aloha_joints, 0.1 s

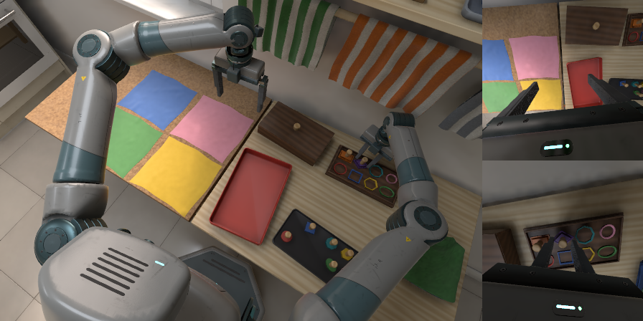R joints 82 32 -93 51 -91 80 -138, 779 -359 816, 0 0 -100, -38 -92 0, 44. L joints 107 26 -89 89 105 -98 64, 634 117 1095, 0 0 -100, 0 -100 0, 128. Torso joints 670. Base. Camera 151 -128 1779, 39 19 -90, 44 -90 -1
[1.863, 0.462, -1.560, 1.551, 1.828, -1.715, 1.111, 1.00, 1.438, 0.554, -1.615, 0.887, -1.591, 1.403, -2.411, 0.34, 0.670, 0.000, 0.000, 0.000]

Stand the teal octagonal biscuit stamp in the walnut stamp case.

[1.863, 0.462, -1.559, 1.553, 1.828, -1.715, 1.112, 1.00, 1.494, 0.636, -1.611, 1.064, -1.587, 1.459, -2.301, 0.34, 0.670, 0.000, 0.000, 0.000]
